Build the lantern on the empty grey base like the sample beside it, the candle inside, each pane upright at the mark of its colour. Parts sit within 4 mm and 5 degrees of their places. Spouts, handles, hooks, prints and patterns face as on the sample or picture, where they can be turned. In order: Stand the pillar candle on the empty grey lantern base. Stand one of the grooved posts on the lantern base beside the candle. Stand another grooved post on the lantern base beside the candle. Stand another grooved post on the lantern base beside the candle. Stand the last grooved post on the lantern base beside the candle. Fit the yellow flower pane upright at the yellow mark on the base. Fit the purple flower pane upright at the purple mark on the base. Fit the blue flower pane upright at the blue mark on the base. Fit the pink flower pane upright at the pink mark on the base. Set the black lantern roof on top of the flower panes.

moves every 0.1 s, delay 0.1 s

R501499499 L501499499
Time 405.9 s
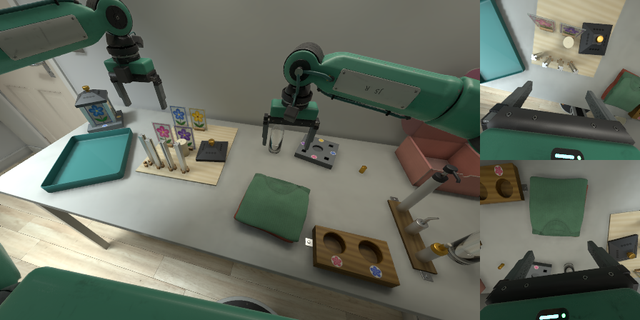C545 R534585351500600500401500516110e616542306 L428569376499600499599500485110e369527305 E509544

R501497499 L501497499
R501493498e499495501 L501492498e502493502
R501486498e499488501 L501485498e502486502
R501480498e499482501 L501479498e502481502
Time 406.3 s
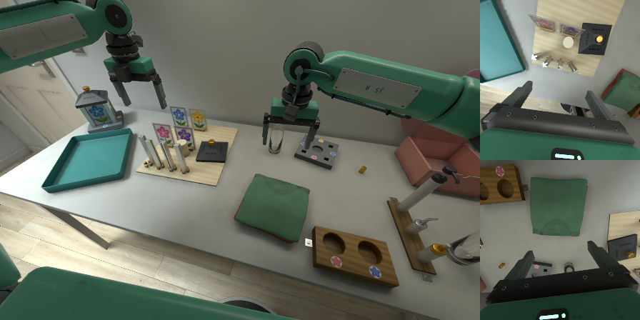C545 R534585350500600500401500516110e616542306 L428569376499600499599500485110e369528304 E509544

R501475499e499479501 L501475498e503479503
R501474499e498478501 L501473499e503478503
R500478499e499480501 L501477499e503479503
R500479499e499481501 L501479499e502480502
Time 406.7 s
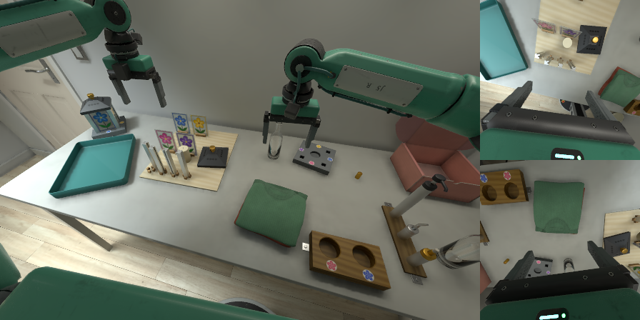C545 R534583350500600500401500516110e616542306 L428567376500600499599500485110e370527305 E509544

R501479499e499481501 L501479499e502480502
R501479498e500481501 L501479498e502480502
R501479498e500481501 L501479498e502480502
R501479499e499481501 L501479499e502480502
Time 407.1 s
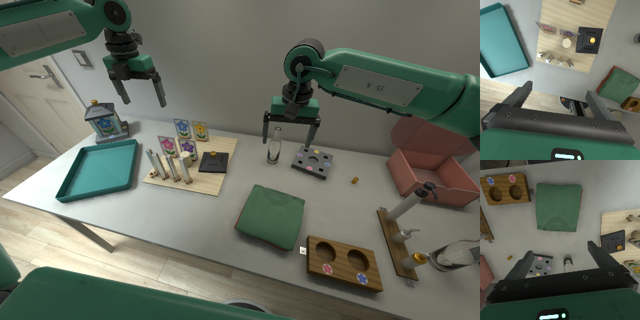C545 R534583350500600500401500516110e615542306 L428567376499600499599500485110e370527305 E509544

R501480499e499482501 L501480499e502480502
R501480499e499482501 L501479499e502480502
R501481499e499482501 L501479498e502481502
R501481498e499482501 L501480498e502482502
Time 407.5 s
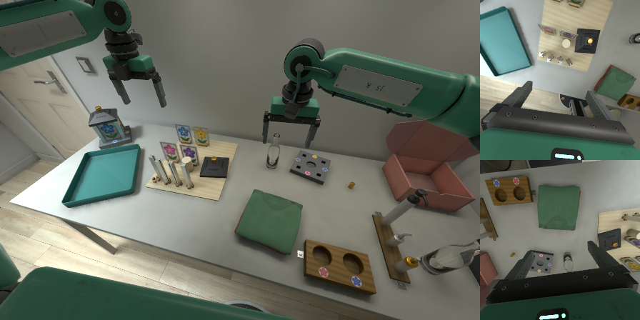C545 R534583350500600500401500516110e615542306 L428567376500600499599500485110e370527304 E509544

R501481498e499482501 L501481498e502482502
R501484499e500484501 L501484499e501483503
R501490499e500489501 L501489499e501486503
hold
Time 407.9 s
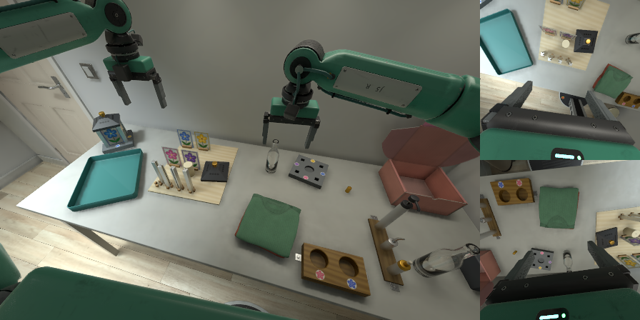C545 R534585351500600500401500516110e616542306 L428569376500600500599500485110e369528305 E509544

hold
hold
L501498498
hold
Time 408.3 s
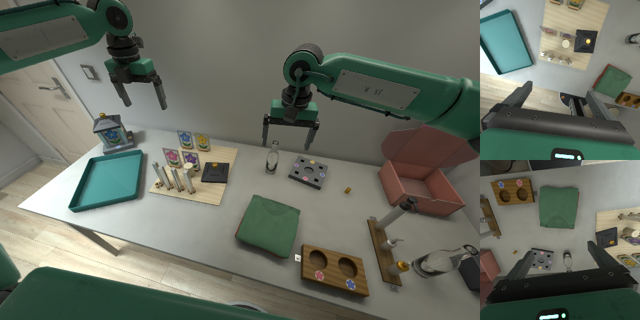C545 R534585350500600500401500516110e616542306 L428569376499600499599500485110e369527304 E509544

B501501502
B505507510
B511517523
B516527536
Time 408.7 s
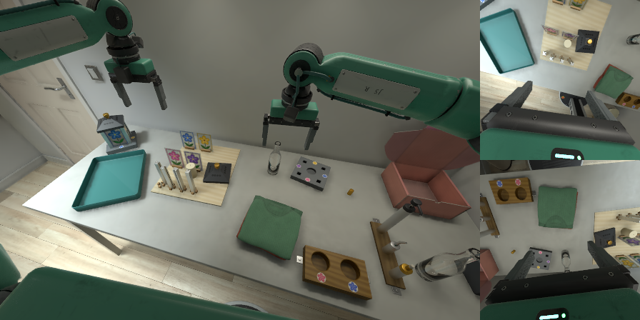C544 R534585351500600500401500516110e615542305 L427569376499600500599501485110e369527306 E509544

B521536548
B526544559
B529549567
B530552570
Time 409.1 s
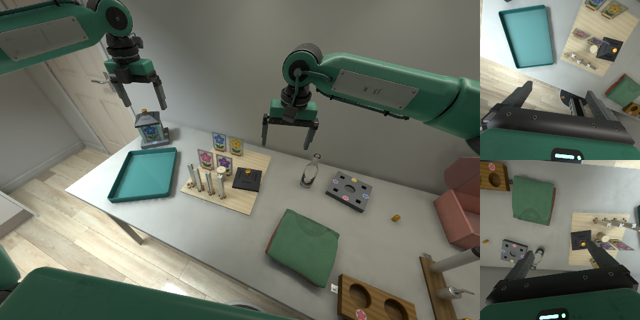C545 R534586351500600500401500516110e619542301 L427569376499600499599501485110e373527305 E509544

B531555573
B531555574
B529552571
B527548566
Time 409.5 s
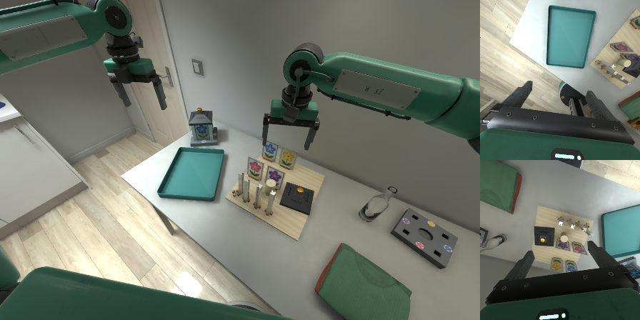C545 R534585350500600500401500516110e621542300 L427570375500600499599500485110e374527305 E509544

B525543558
B521535547
B516526536
B510516523
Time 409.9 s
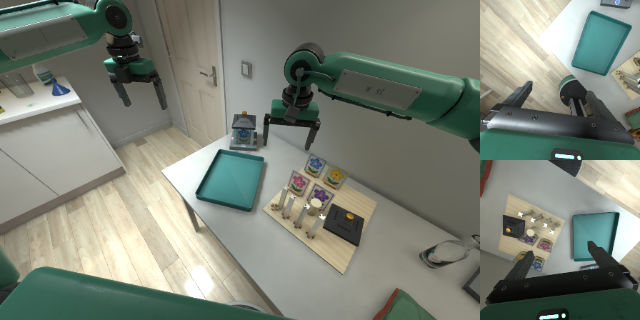C545 R535585350501600500401501516110e620542302 L428570375500600499599500485110e373527304 E509544

hold
hold
hold
hold
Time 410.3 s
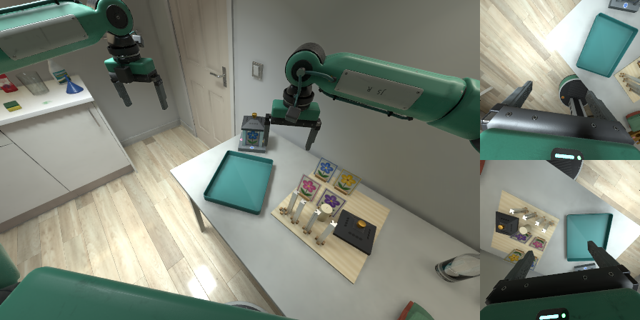C545 R535585350500600500401500516110e616542306 L428569375499600500599501485110e369527305 E509544

hold
hold
hold
hold
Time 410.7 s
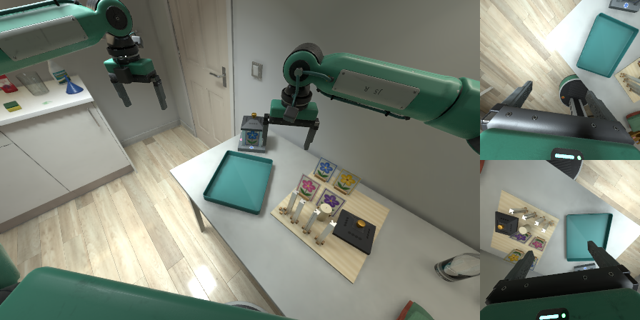C545 R534585350501600500401501516110e616542306 L428570376500600499599500485110e370527304 E509544

hold
L501499498 E493500
E472500
E441500
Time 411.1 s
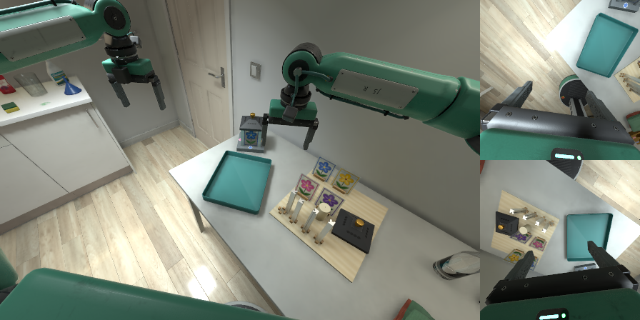C545 R532585351500600500401500515110e614542308 L425569375499600499599501486110e368527302 E508544

E408500
E380500
E362500
L502498499 E355500
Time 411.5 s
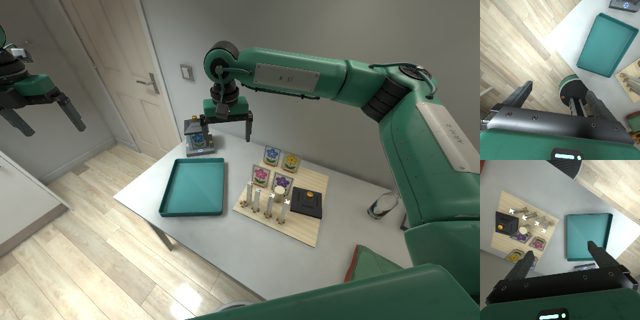C545 R483585353500600500403500475110e575542346 L374570333500600499597500526110e350527245 E486544

E360500
E377500
E404500
E440500
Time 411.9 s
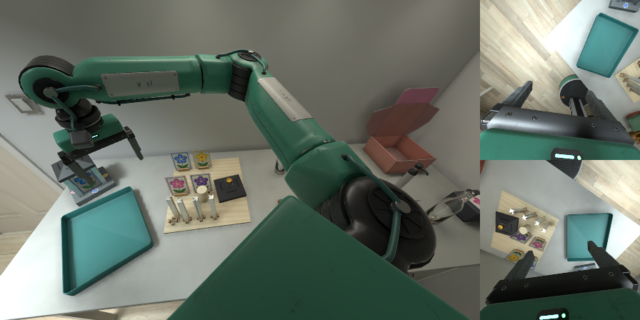C544 R416585322500600500433500426110e497542367 L338569245500600499566500575110e367527158 E452544

hold
hold
hold
hold
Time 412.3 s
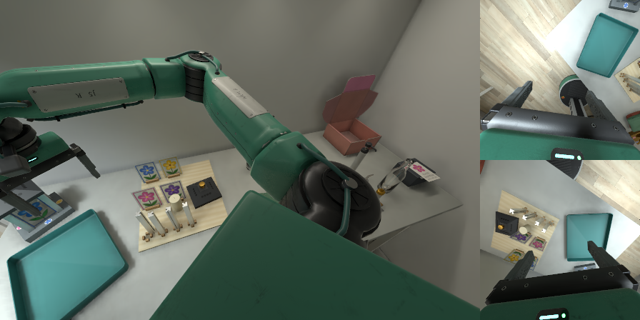C544 R403585308500600500445500416110e477542365 L337569221500600499554500584110e379527138 E443544

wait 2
R505506505500502500460
R508513511500505500460
R512521518500507500473
R516527523500507500500
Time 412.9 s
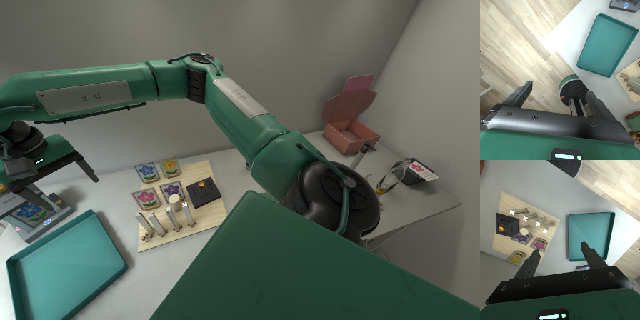C544 R405588310500600500442501418074e479543366 L337570220500600499554500584110e379527138 E443544

R520533528500508500500
R521536531500508501500
R522539532500508500500
R522539532500508500500
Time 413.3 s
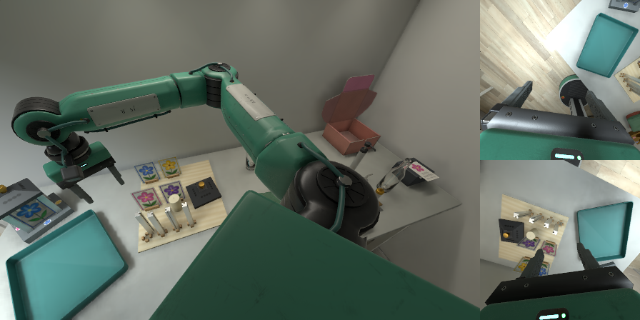C544 R412603322500600501433500426068e489551373 L337569220500600499554500584110e379527138 E443544

R521538532500508500500
R521538532500508500500e529515510
R521539532500509500500
R522539532500509500500
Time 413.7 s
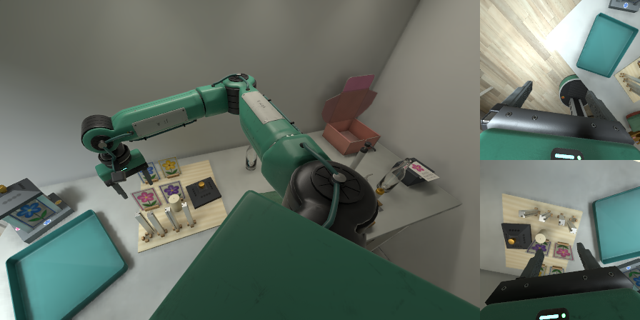C544 R421620336500600500425500434068e503559379 L337569220500600499554500584110e379527138 E443544

R521539531500508500500
R519539528500508501500
R515540522500507501500
R510538514500506500500
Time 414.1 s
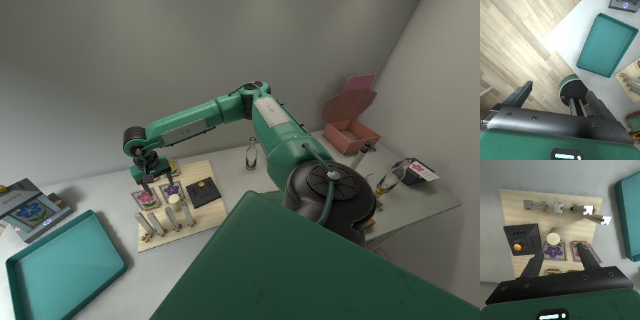C544 R429638350500600500417500445068e515567382 L337569220500600499554500584110e379527138 E443544

R505533507
R502527502
R501520500
R502513499
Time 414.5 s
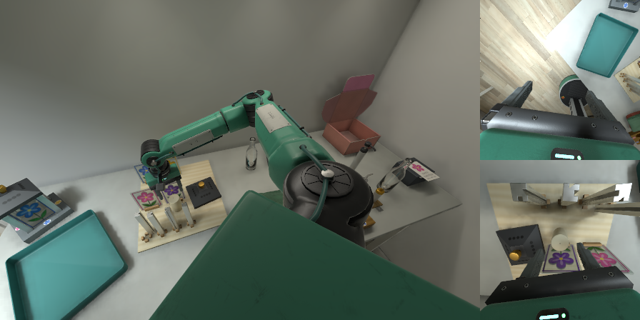C544 R432653354500600500414500449068e517573381 L337569220500600499554500584110e379527138 E443544

R501506499
hold
hold
hold
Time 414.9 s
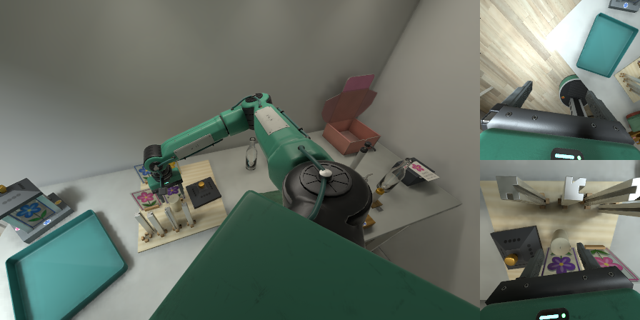C544 R432657354500600500414500449068e517575381 L337569220500600499554500584110e379527138 E443544

hold
hold
R501498499
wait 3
R501504500e495500499
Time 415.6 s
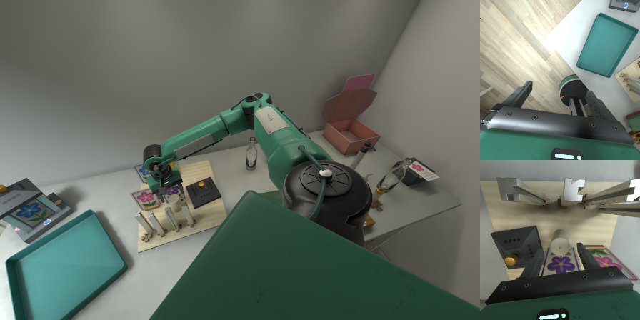C544 R432657354500600500414500449068e517575381 L337569220500600499554500584110e379527138 E443544

R501511501e496502499
R501517501
R501520500
R501515500
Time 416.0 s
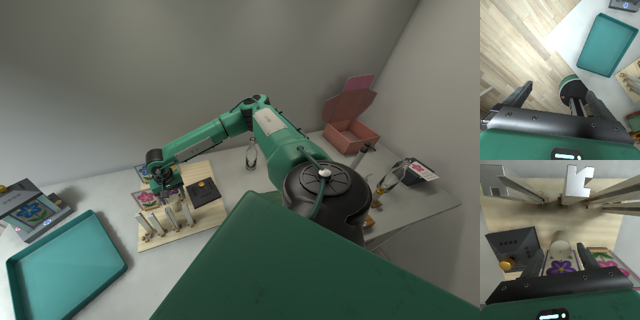C544 R432663354500600500414500449068e516576381 L337569220500600499554501584110e379527138 E443544

R501508500
hold
hold
R500499499500500500460
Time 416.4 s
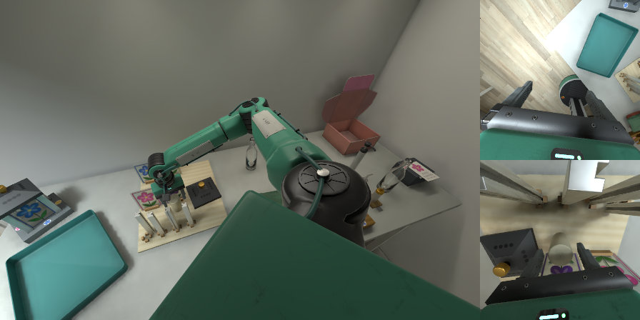C544 R432666354500600500414500449068e515578380 L337569220500600499554500584110e379527138 E443544

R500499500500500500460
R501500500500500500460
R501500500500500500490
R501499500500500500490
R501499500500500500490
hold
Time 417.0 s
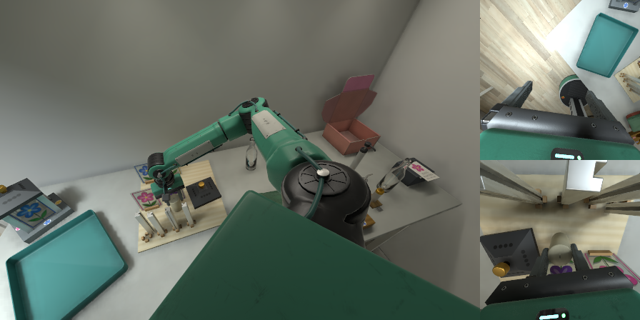C544 R432666354500600500414500449043e515578380 L337569220500600499554500584110e379527138 E443544

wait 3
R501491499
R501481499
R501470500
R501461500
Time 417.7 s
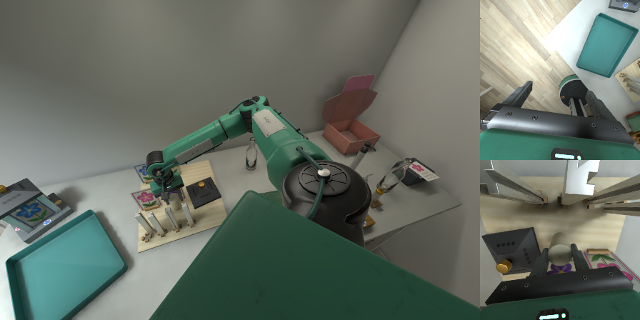C544 R432662354500600500414500449043e516577380 L337569220500600499554501584110e379527138 E443544

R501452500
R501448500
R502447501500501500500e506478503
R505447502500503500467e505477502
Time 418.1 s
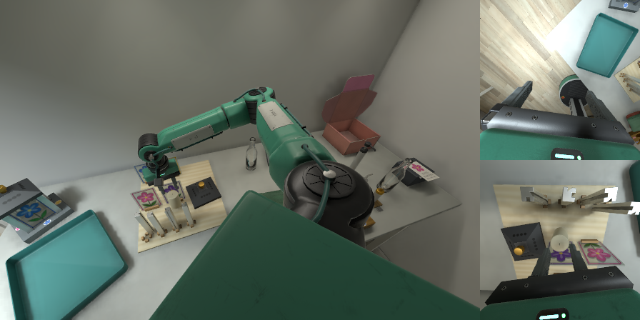C544 R432643354500600500414500449033e519569382 L337569220500600499554500584110e379527138 E443544

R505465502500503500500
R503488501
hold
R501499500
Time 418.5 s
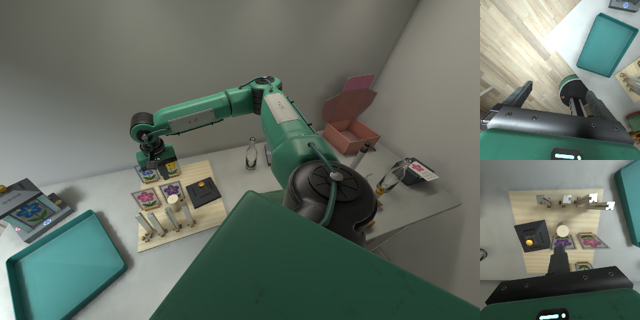C544 R433628355500600500412500452000e522562383 L337569220500600499554500584110e378527138 E443544

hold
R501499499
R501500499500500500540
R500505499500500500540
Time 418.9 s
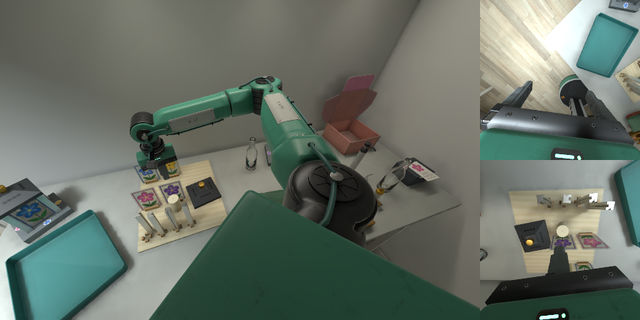C544 R433628355500600500412500452000e522562383 L337569220500600499554501584110e379527138 E443544

R500512499500500500540
R499521499500499500538
R498530498
R498536498500498501500
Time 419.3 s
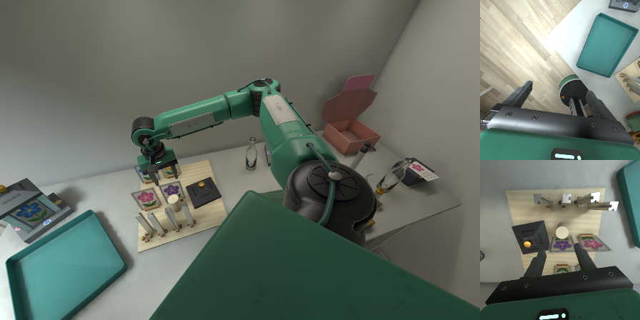C544 R432633355500600500413500452068e521565383 L337569220500600499554500584110e378527138 E443544

R499538498
R499534498500499500500
R500528499
R500521499
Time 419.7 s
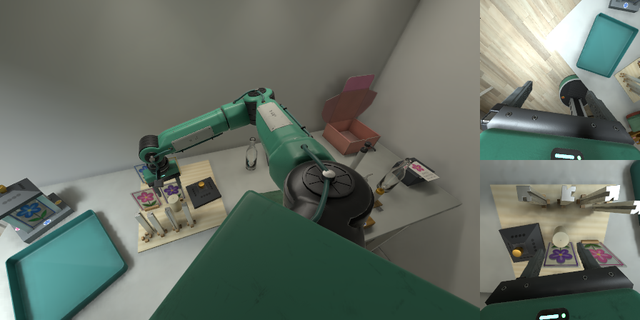C544 R431649354500600499414500450068e518572382 L337569220500600499554501584110e379527138 E443544

R501514499
R501507499
hold
R501500500
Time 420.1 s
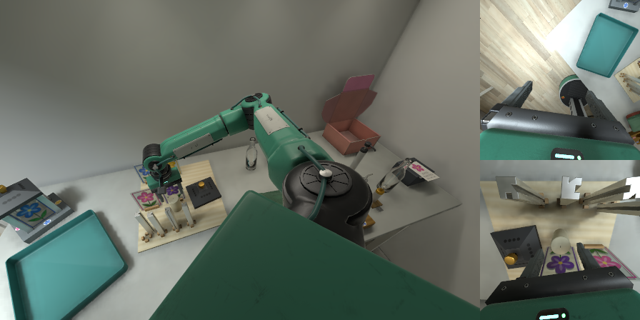C544 R431656354500600499414500450068e517575381 L337569220500600499554500584110e379527138 E443544

hold
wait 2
R500504500
R500510500e495502499
R500517499
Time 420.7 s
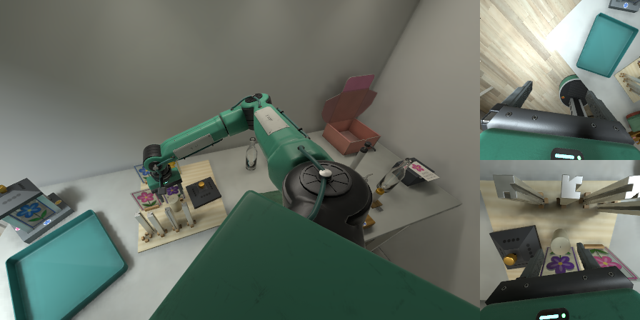C544 R431657354500600500414500450068e516575381 L337569220500600499554500584110e379527138 E443544

R500519499
R501515500
R501508500
hold
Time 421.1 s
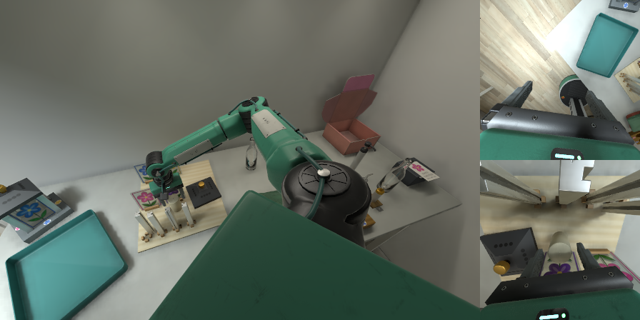C544 R431665354500600500414500450068e515578380 L337569220500600499554500584110e379527138 E443544

hold
R501499500500500500460
R501499500500500500460
R501499499500500501460
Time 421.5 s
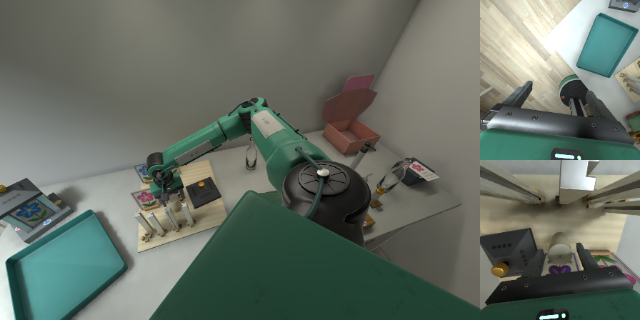C544 R431666354500600500414500450055e515578380 L337569220500600499554500584110e379527138 E443544

R501500499500500501490
R501500500500500500490
R501500500500500500490
hold
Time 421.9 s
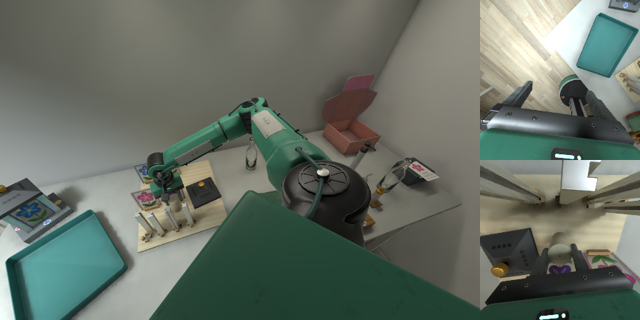C544 R431666354500600500414499450043e515578380 L337569220500600499554500584110e378527138 E443544

hold
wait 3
R501491500
R501482500
R500470499
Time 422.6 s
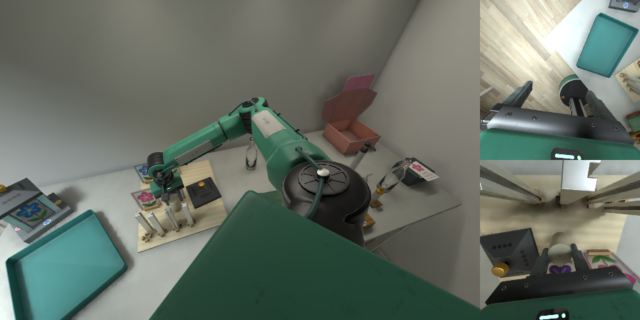C544 R431665354500600500414499450043e515578380 L337569220500600499554500584110e379527138 E443544

R501461499
R501452500
R501447500
R503445501e502476502
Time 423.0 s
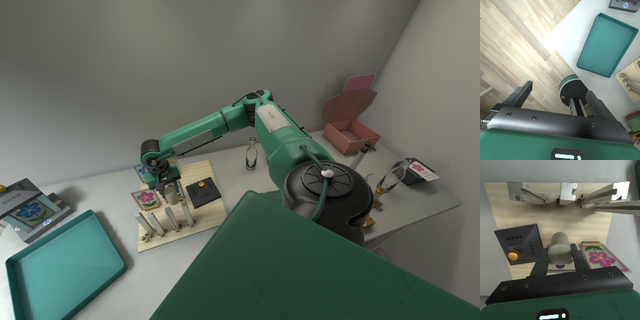C544 R431648354499600500414499450043e518571382 L337569220500600499554500584110e379527138 E443544

R505445503500502499500
R511448507500508500500
R519452512500513500500
R529460519500514500500
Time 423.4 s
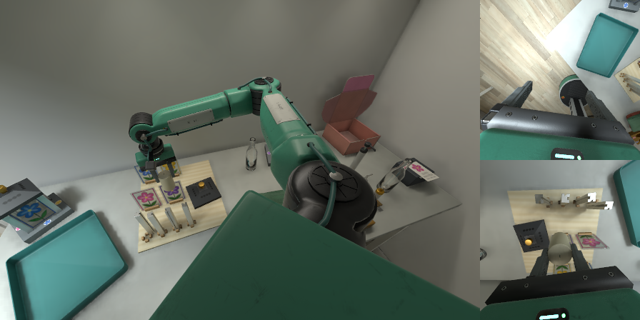C544 R433626356499600500411499454043e523562383 L337570220500600499554500584110e379527138 E443544

R536469524500514500500
R541481527500515499500
R544488530500515499500
R545495531500515500500
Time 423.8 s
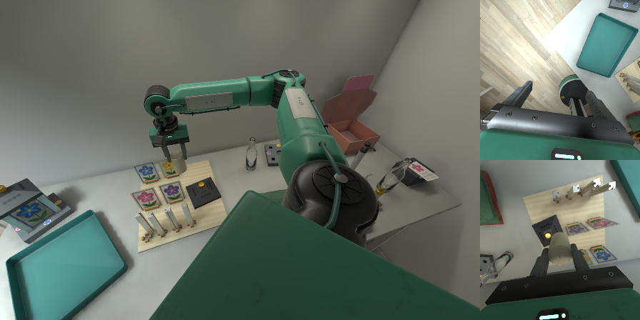C544 R447612366499600500403499475043e540558383 L337569220500600499554500584110e378527138 E443544

R545498530500514500500
R545499530500514500500
R545498530501515500500
R545498531501515499500
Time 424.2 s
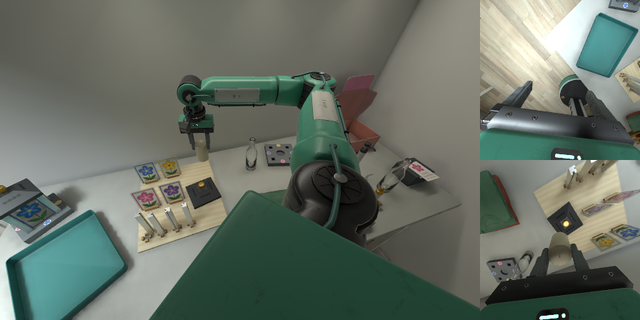C544 R467611379499600499400499497043e561559379 L337569220500600499554501584110e378527138 E443544

R545498530500515499500
R545498530500514500500
R545498530500514500500
R545498530500515500500
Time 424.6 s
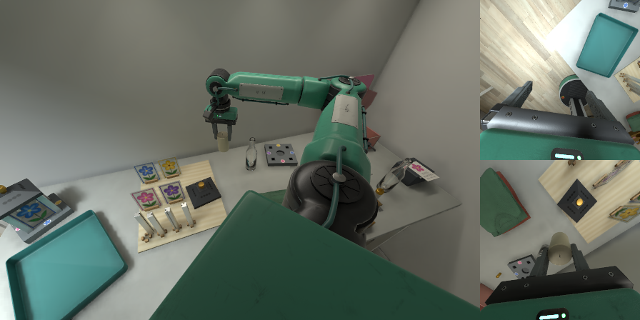C544 R487610393499600500402499520043e578559372 L337570221500600499554501584110e378527138 E443544

R544498529501515500500
R544498529501514499500e521503486
R545498530500514499500e518506487 Le498502503
R544498530500515500500
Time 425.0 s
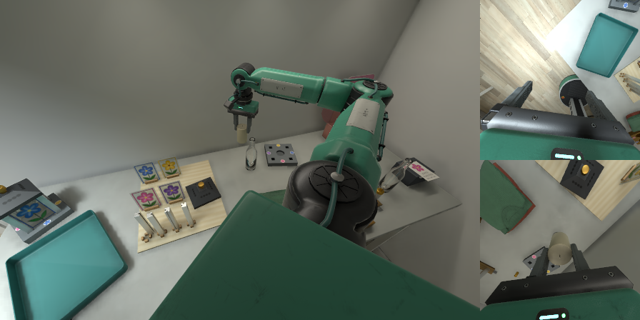C544 R506610407500600500409500541043e590559365 L336569221500600499554501584110e378527138 E443544

R544497530501515500500
R546498530501514499500
R545498530500514500500
R544499529500515500500
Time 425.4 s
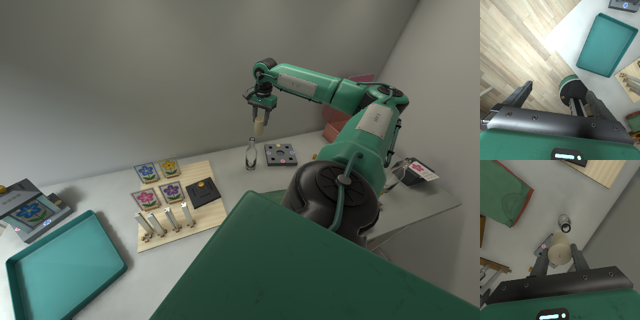C544 R526610421500600500420500560043e597561359 L336569221500600499554501584110e378528138 E443544

R544501529501515499500
R543508529501514499500e500502498
R540517527501514500500e499503501
R534529522501515500500e498500502
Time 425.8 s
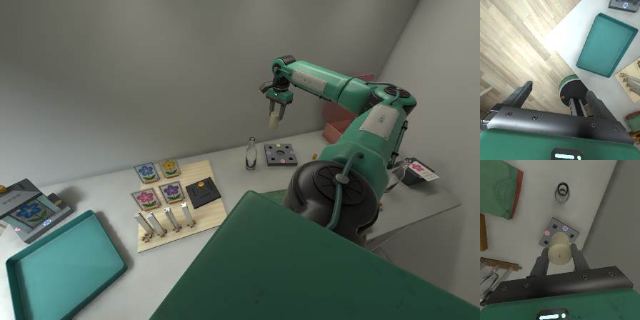C544 R545612434500600500435500576043e599561358 L336569221500600499554501584110e378528138 E443544

R527539517501514500500e495499504
R518546511501511500500e493500506
R510549505500508500500e491501507
R503546501
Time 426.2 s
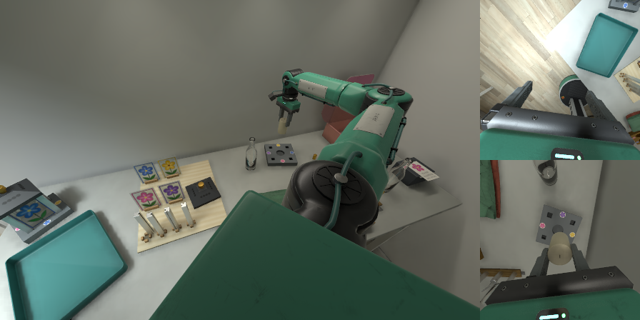C545 R557628442500600500452500588043e597561359 L336569221500600499554501584110e377528138 E443544

R500540499
R500533498
R500527498
R500518498
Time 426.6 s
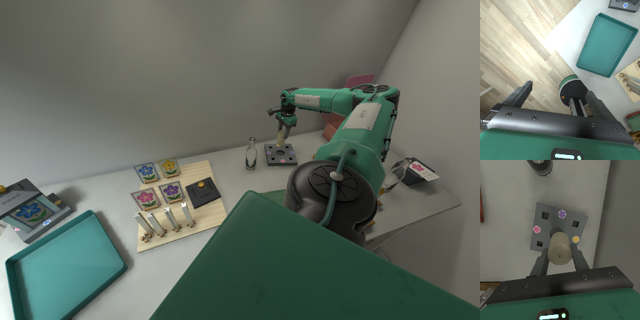C545 R558647443500600500455500589043e593561362 L336569221500600499554501584110e378528138 E443544

R500511498
R500505499
hold
hold
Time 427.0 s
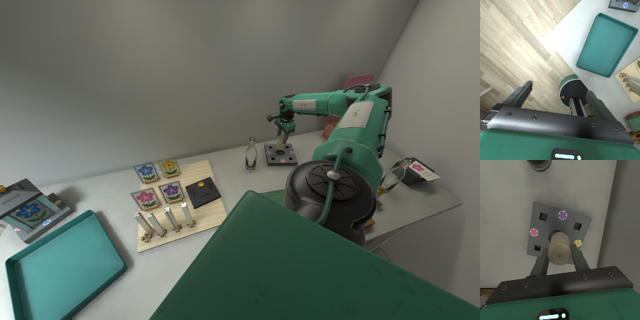C545 R558653443500600500455500589043e591561364 L336569221500600499554501584110e378528138 E443544

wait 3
R500498498
hold
R500498498
hold
hold
R505502495
R509506491
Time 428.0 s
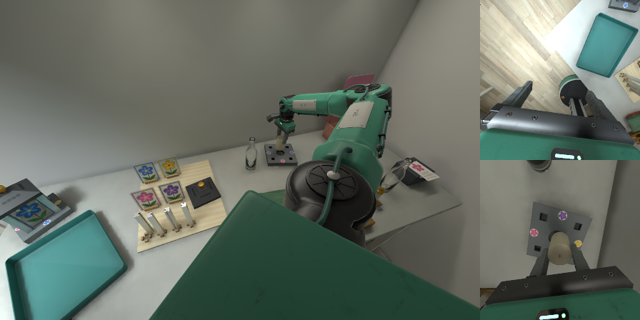C545 R558653443500600500455500589043e591561364 L336569221500600499554501584110e378528138 E443544

R507509493
R502510497
R499510499
R500509499
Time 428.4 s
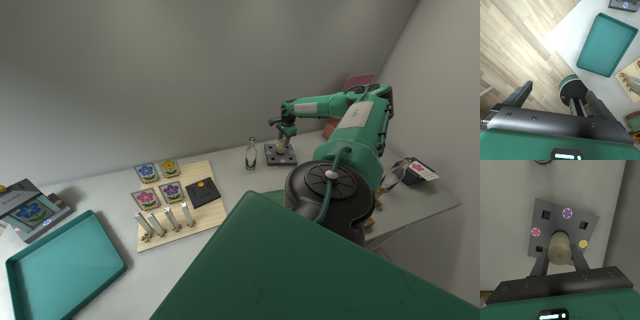C544 R560658441499600500455500589043e591561363 L336569221500600499554501584110e377528138 E443544

R501508498
R501507498
R500506498
R501505498
